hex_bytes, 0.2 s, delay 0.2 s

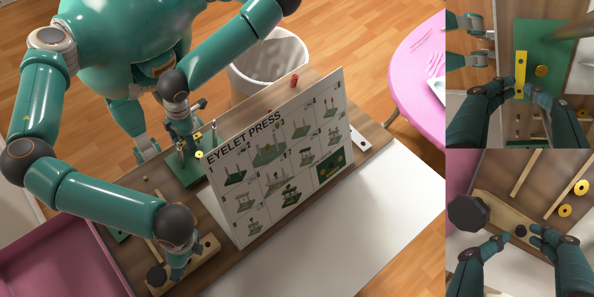R -81 812 187, 0 100 0, 28 0 96, 30, tips 0 -24 145, 12 24 147, -12 23 147. L -103 820 498, 0 100 0, 60 0 -80, 11, tips 0 14 145, 12 -14 146, -12 -14 146. Base. Camera 900, 0 86 51, 100 -1 0

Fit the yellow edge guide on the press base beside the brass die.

800800800800800800C1280080080080080080080080080081380F8038117E97F1FFF800800800800800800800800800800800800
